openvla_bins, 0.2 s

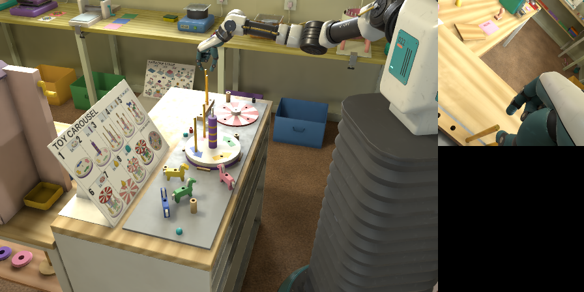R -50 -317 1567, -4 82 58, -99 -10 7, 13, tips 15 27 125, 15 66 125, 6 44 74, -10 40 66, -22 39 60. Base. Camera 1652, 0 -81 -58

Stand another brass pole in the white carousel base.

128 129 130 128 128 128 34 128 128 128 128 128 128 128 128 128 128 128 128 128 128 128 128 128 128
